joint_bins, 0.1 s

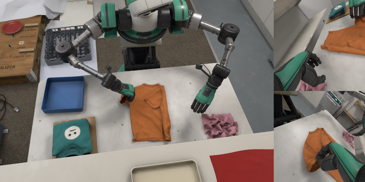R joints 92 55 -73 106 107 -77 -53, 488 -138 69, 2 -10 -100, -17 98 -10, 0, tips 15 50 120, 22 56 125, 4 56 124, -13 53 122, -28 55 109. L joints 102 62 -78 96 96 -62 -12, 609 229 128, 0 0 -100, -72 69 0, 40, tips 15 -19 124, 21 -74 125, 4 -74 126, -12 -75 122, -28 -77 109. Torso joints 123. Base. Camera 1097 -156 1093, -53 7 -85, 10 99 2

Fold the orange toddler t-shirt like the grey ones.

131 122 127 128 123 127 141 0 128 128 128 128 128 128 128 128 128 128 128 128 128 128 128 128 128 128 128 128 128 128 107 128 128 128 128 128 128 128 128 128 128 128 128 128 128 128 128 128 128 128
